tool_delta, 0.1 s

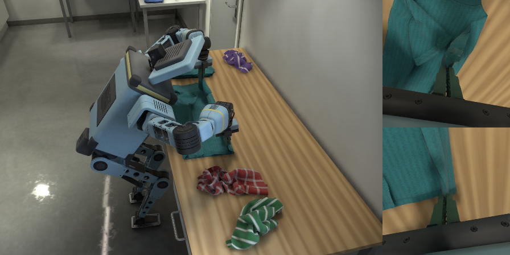R 182 1043 1143, 16 99 3, 97 -17 18, 4. L 63 961 1628, -1 100 0, 90 1 43, 4. Base. Camera 1893, 0 64 77, 100 0 0

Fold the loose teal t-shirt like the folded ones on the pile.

R500491503498500500496 L505477513500500492501 B500500500
